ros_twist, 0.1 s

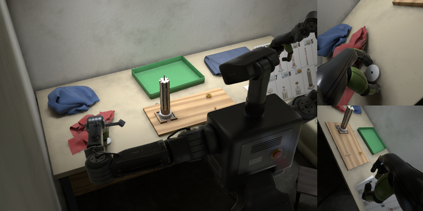R 318 -315 331, 0 -1 -100, 83 56 0, 18, tips 17 23 107, 17 70 108, 7 43 74, -10 40 66, -22 39 59. L 475 443 14, 1 0 -100, -97 26 -1, 58, tips 15 -10 124, 23 -84 126, 7 -83 125, -10 -40 66, -22 -39 60. Base. Camera -787 631 1180, 74 -27 -62, -37 -93 -4

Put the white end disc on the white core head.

right_twist: {linear: {x: 0.000, y: 0.000, z: 0.000}, angular: {x: 0.00, y: 0.00, z: 0.00}}
right_gripper: {position: 0.018}
right_thumb: {thumb_x: 0.000, thumb_y: 0.000, thumb_z: 0.000}
right_index: {index_x: 0.000, index_y: 0.000, index_z: 0.000}
right_middle: {middle_x: 0.000, middle_y: 0.000, middle_z: 0.000}
right_ring: {ring_x: 0.000, ring_y: 0.000, ring_z: 0.000}
right_little: {little_x: 0.000, little_y: 0.000, little_z: 0.000}
left_twist: {linear: {x: 0.000, y: 0.001, z: 0.004}, angular: {x: 0.00, y: 0.00, z: 0.00}}
left_gripper: {position: 0.048}
left_thumb: {thumb_x: 0.000, thumb_y: -0.015, thumb_z: 0.000}
left_index: {index_x: 0.000, index_y: 0.015, index_z: 0.000}
left_middle: {middle_x: 0.000, middle_y: 0.015, middle_z: 0.000}
left_ring: {ring_x: 0.000, ring_y: 0.000, ring_z: 0.000}
left_little: {little_x: 0.000, little_y: 0.000, little_z: 0.000}
cmd_vel: {linear: {x: 0.000, y: 0.000}, angular: {z: 0.00}}
